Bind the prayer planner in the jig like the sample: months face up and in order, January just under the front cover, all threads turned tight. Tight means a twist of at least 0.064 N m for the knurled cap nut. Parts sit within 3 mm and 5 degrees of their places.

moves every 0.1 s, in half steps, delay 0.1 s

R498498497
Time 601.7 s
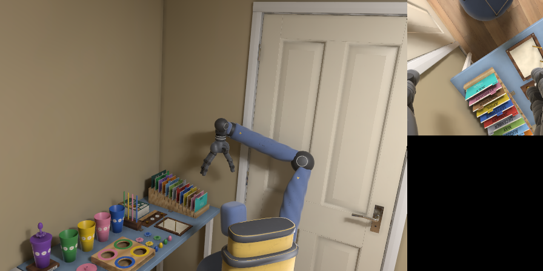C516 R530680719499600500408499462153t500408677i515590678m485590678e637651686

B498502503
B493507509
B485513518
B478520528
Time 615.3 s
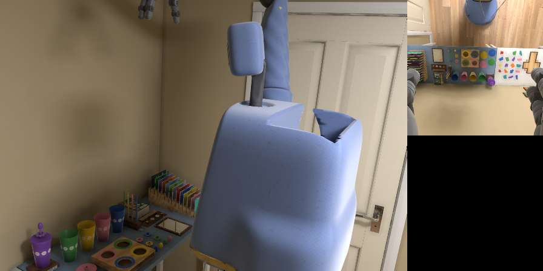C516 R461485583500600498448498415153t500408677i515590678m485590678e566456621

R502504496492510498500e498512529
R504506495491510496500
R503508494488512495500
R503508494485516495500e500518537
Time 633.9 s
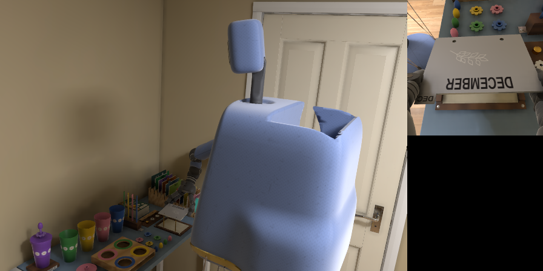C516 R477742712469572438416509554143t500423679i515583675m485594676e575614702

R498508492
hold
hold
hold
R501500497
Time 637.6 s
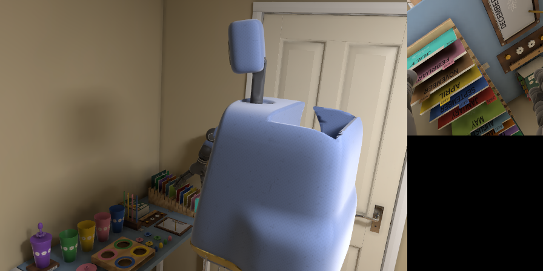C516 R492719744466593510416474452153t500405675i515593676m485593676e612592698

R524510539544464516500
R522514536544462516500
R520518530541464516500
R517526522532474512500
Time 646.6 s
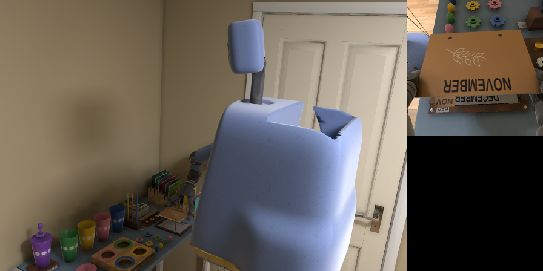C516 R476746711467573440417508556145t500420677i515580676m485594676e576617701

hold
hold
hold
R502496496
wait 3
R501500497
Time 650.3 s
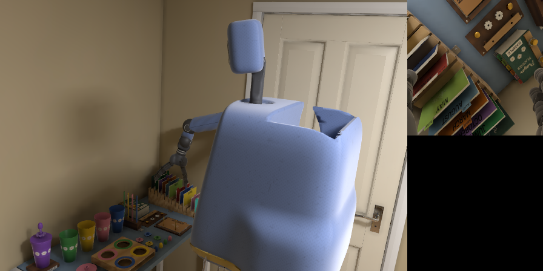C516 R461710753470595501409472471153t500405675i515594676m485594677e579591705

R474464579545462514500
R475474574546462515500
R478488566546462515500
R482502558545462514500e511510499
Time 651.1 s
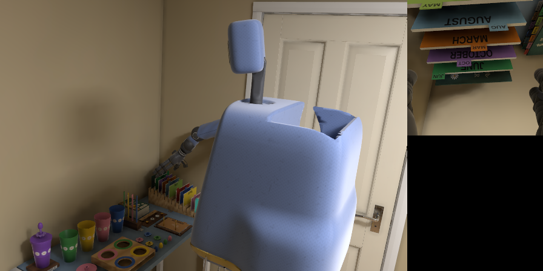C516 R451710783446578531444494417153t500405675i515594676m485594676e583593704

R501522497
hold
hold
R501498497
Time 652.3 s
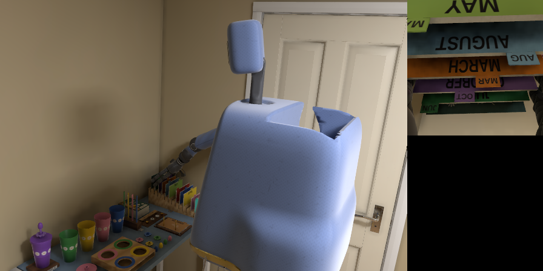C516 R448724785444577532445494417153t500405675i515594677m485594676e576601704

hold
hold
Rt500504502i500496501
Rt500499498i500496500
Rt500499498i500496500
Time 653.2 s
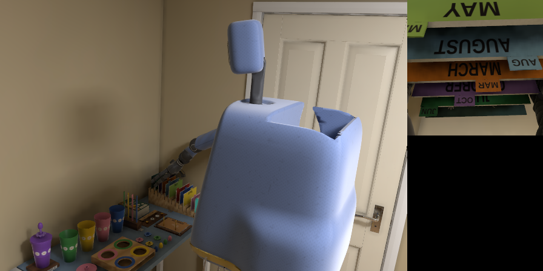C516 R448725785444577532445495417153t500407675i515586678m485594676e575601704

Rt500505501i500494500
Rt500505501i500493500
Rt500503500i500491501
Ri500489501
R501496497500498500500t500502500i500487502
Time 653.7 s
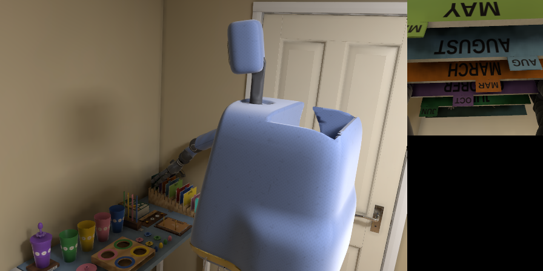C516 R448725785444577532445495417150t500413675i515577678m485594676e575601704

Rt500505501i500485502
Rt500508502i500483502
R502492496t500512503i500482502
R502474496
R501448497t500507503i500495501
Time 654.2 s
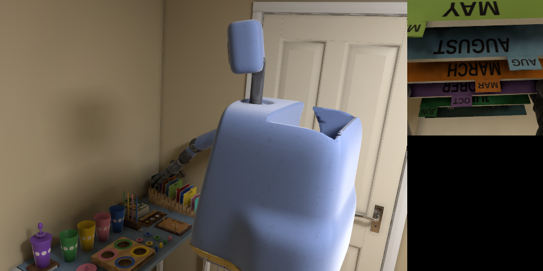C516 R448725785444577532445494417148t500413674i515574678m485594676e575601704

R500416496t500513504i500492501e511466503
R500392496t500519505i500488501e520460503
R498374497t500520505i500484502e522460502
R502374495496502498500t500519504i500480503e517460502
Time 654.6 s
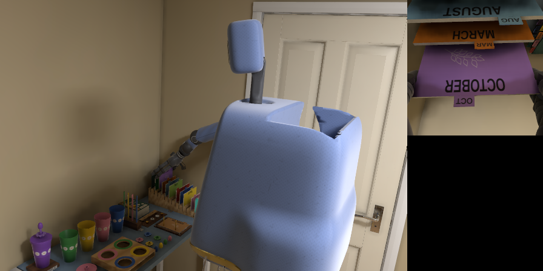C516 R448712785444576532445495417147t500416676i515577677m485594676e581594705

R502406478480516493500i500480503e490466503
R507450459464530489500e468478504
R509480447455536486500e453484506
R517502437452538484500e449492504
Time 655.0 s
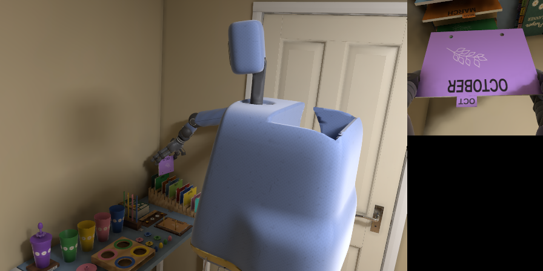C516 R449690781450582527436486425143t500421677i515580675m485594676e583586705

R526516428452540484500e455500505
R530526419452540484500
R535536411451540482500
R534542407451540482500
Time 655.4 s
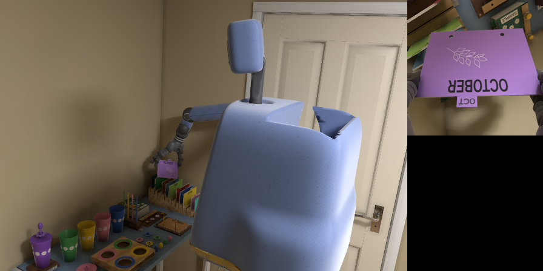C516 R455694765465593508415472455143t500421677i515580675m485594676e578585705

R536552401452538484500
R538558400452538484500
R540566404449540483500e478536498
R539570407450540485500
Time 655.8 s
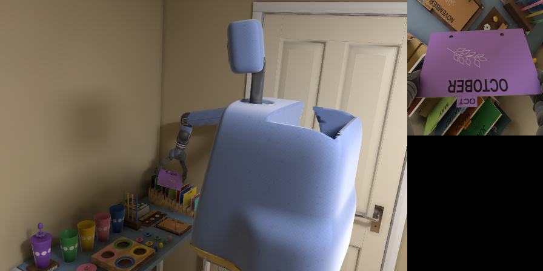C516 R462705745474595484404473493143t500421677i515580675m485594676e576591705

R538572409452538484500
R537574415450538485500
R533576424450540485500
R531578434453538486500
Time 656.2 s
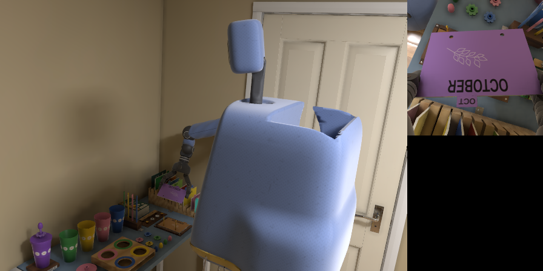C516 R470721725476587457405488529143t500421677i515580675m485594676e576600704

R526578444462532489500
R521574456471524493500e485558490
R514560472484514495500
R505540485
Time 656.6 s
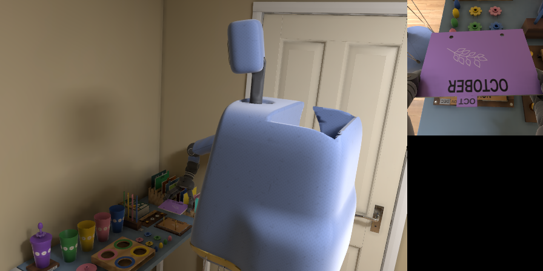C516 R475738713470574440415508552143t500421677i515580675m485594676e576613702

R504520491
hold
hold
hold
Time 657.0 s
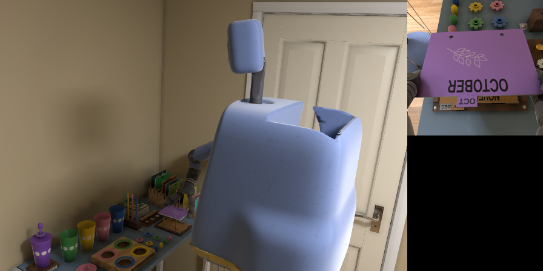C516 R476744712469573439416510554143t500421677i515580675m485594676e575616702

R500500496
R500506496502500499500
R500508496
R500506496503502501500
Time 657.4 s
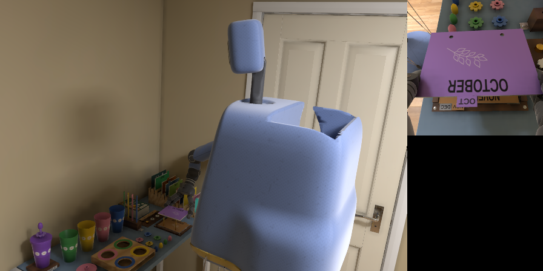C516 R476745711470574440416510554143t500421677i515580675m485594676e574617701

hold
hold
hold
hold
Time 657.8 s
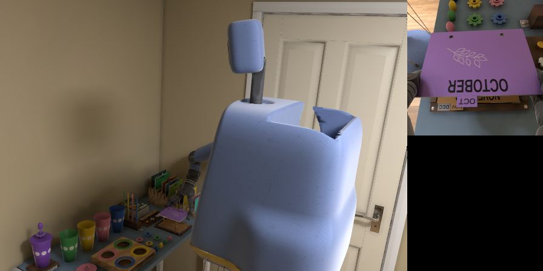C516 R476746711469574441417509555143t500421677i515580675m485594676e575617701

R500498496502498499500
R500502496
R500506496
R502510496
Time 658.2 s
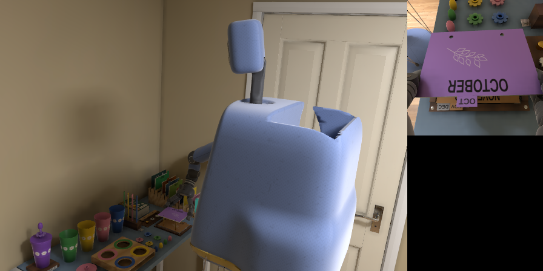C516 R476747711470575441416509554143t500421677i515580675m485594676e574617701

R501510497503500498500
R501508497509500495500
R501506497510500494500
R501504497510500494500
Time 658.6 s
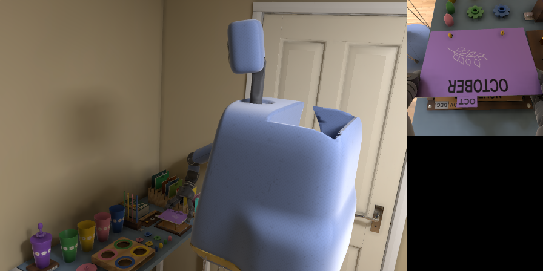C516 R476750711472578444416509554143t500421677i515580675m485594676e574618701

R500502496
hold
hold
hold
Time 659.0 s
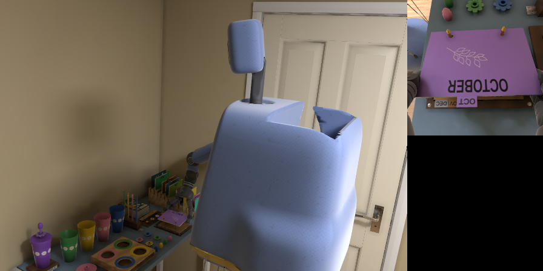C516 R476751711473580446417509555143t500421677i515580675m485594676e574618701

Rt500498500i500489503
Rt500501500i500500501
Rt500500501i500502500m500502499
R501492497t500500501i500503500m500503498
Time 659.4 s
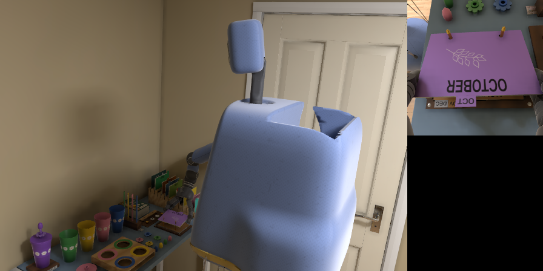C516 R476751711473580446417509555147t500418676i515582675m485594676e574618701

R501476497t500498501i500502500m500505497
R502452499t500494501i500508501m500508495
R502424503505496502500t500488498i500513500m500506496
R503404510514488504500i500508500m500501499e522446510
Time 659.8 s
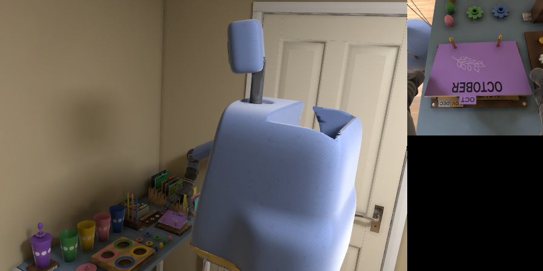C516 R476744712473580447417508554153t500413678i515590675m485600672e576615702

R504402519525476507500i500501501m500497502
R506414527535466510500m500494503
R508430535541460511500i500498501m500493504
R508444542542460513500
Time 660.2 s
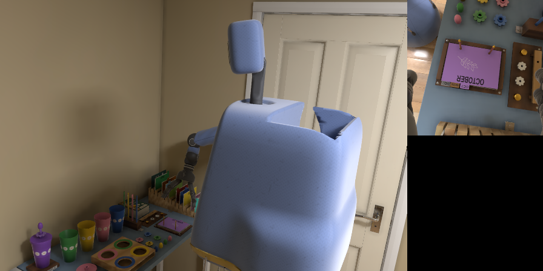C516 R477725717477589461407492537153t500405675i515595676m485597674e585603703

R510456550541460511500
R512464553541460511500
R513474555542460513500
R513484555542462513500
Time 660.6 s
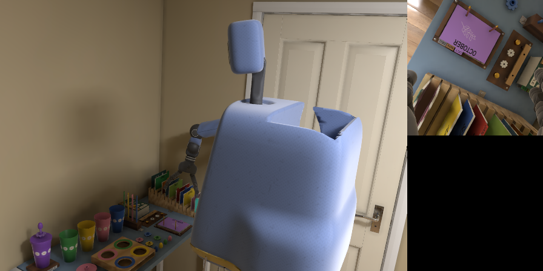C516 R479717730477596483403477501153t500405675i515594676m485594676e592595703

R514490557542462513500
R515496558542462513500e539490492
R515502558543462515500
R514508557543462515500
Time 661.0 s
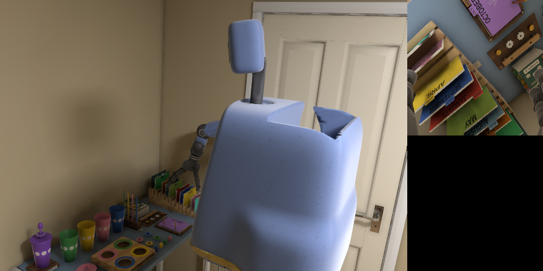C516 R482716744470595506410473465153t500405675i515594676m485593676e601593701

R515514551543462515500
R513514548543462515500
R513516543543460515500
R513518539541462516500
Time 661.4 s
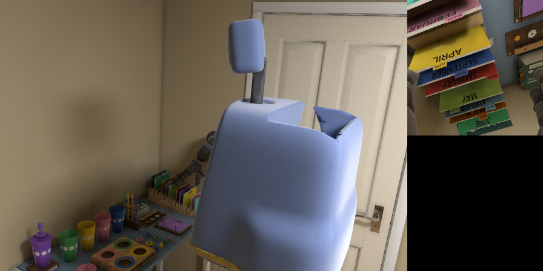C516 R484719756457587523428483433153t500405675i515594676m485593676e611593698

R511522531533470513500
R509522525524480509500
R505512513513490506500
hold
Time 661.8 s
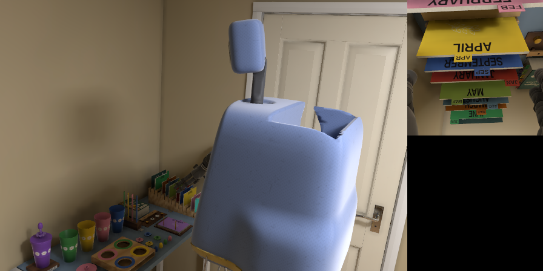C516 R486724764445578531445495417153t500405675i515594676m485593676e616595697

hold
hold
R493514499501500502500
R486532503
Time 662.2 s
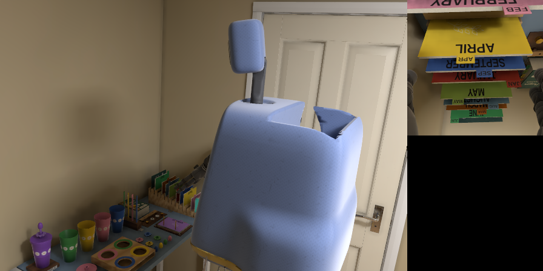C516 R486724764445577532445495417153t500405675i515594676m485593676e616595696

R486536503501500502500
R490530503
R496522500
R498514497e476508507
